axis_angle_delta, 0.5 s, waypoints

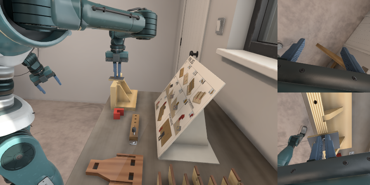R 487 -39 978, 0 -1 -100, 62 -79 1, 8. L 299 316 861, 49 9 -87, 83 -36 43, 88. Base. Camera -146 -682 1240, 73 57 -37, 63 -78 5

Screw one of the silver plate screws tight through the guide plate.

right position: 0.0 -0.1 0.0; rotation: 0.00 0.00 -1.00 28.5; gripper: 0.0
left position: 0.0 0.0 0.0; rotation: 0.99 -0.11 -0.10 0.9
base: 0.0 0.0 0.0
